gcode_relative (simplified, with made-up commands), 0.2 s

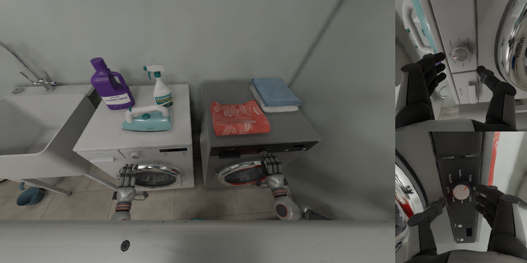R 437 -365 776, 100 7 0, 0 1 100, 57, tips 0 -38 145, 23 36 147, 0 36 147, -23 36 147. L 379 333 776, 100 7 0, -1 23 -97, 62, tips 0 40 145, 23 -39 146, 0 -40 147, -23 -38 146. Base. Head 0 52. Camera 125 0 1429, 61 0 -79, 0 -100 0

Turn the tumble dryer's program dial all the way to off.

T1 G91 G1 X20.4 Y1.8 Z0.3 A0.0 B0.0 C0.0 S57.3
T1 M100 (thumb) 0.0 -1.7 0.0
T1 M100 (index) 0.0 1.0 0.0
T1 M100 (middle) 0.0 1.0 0.0
T1 M100 (ring) 0.0 1.0 0.0
T2 G91 G1 X0.0 Y0.0 Z0.0 A0.0 B0.0 C0.0 S61.8
